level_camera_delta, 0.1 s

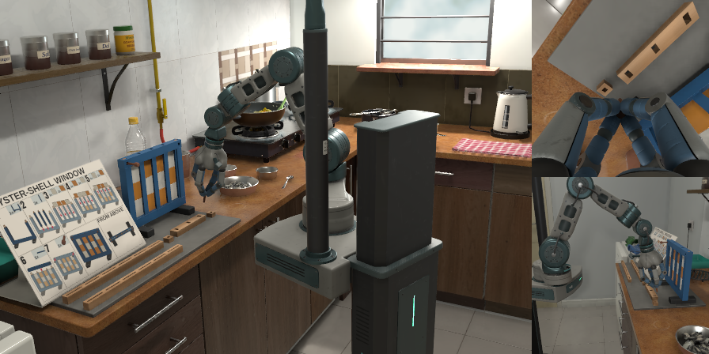R -220 618 1849, -23 96 13, -84 -26 47, 7, tips 0 -12 157, 13 0 157, 0 13 157, -13 0 157. Base. Camera 1548, -1 30 95, 100 4 0

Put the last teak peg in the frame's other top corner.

R497482505510500517493t500521487i466500477m500469478r532500477 B500500500
